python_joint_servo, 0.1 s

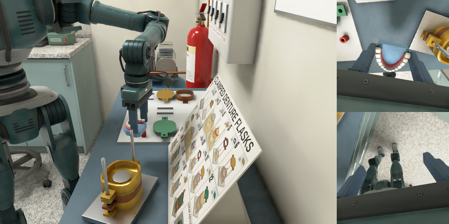R joints 119 47 -94 114 -65 98 -112, 378 -176 1225, 0 0 -100, 0 -100 0, 110. L joints 71 51 -82 103 -103 86 84, 453 233 979, 0 -1 -100, 54 -84 1, 63. Torso joints 502. Base. Camera 1038 -150 1347, -69 58 -43, 65 76 0
right.servo_j([2.080, 0.823, -1.648, 1.986, -1.133, 1.702, -1.962])
right.gripper.move(0.110)
left.servo_j([1.240, 0.887, -1.427, 1.791, -1.793, 1.495, 1.471])
left.gripper.move(0.063)
torso.move(0.502)
base.move(0.000, 0.000, 0.000)

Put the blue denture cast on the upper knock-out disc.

right.servo_j([2.080, 0.824, -1.648, 1.986, -1.133, 1.702, -1.963])
left.servo_j([1.263, 0.736, -1.423, 1.708, -1.797, 1.526, 1.494])
left.gripper.move(0.053)
